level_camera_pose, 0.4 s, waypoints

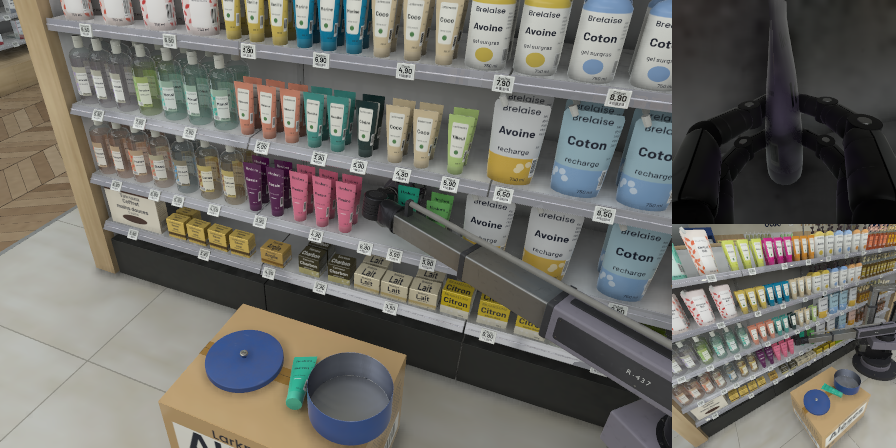R 256 826 1507, 59 12 80, 80 0 -60, 14, tips 19 -14 146, 18 16 146, -18 20 146, -18 -19 146. Camera 1353, 0 55 84, 100 0 0
R564707627559512580580500440014t500500500i500500500m500500500r500500500

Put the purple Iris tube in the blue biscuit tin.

R561704623559508580580500440000t500525487i500467482m500464481r500535482
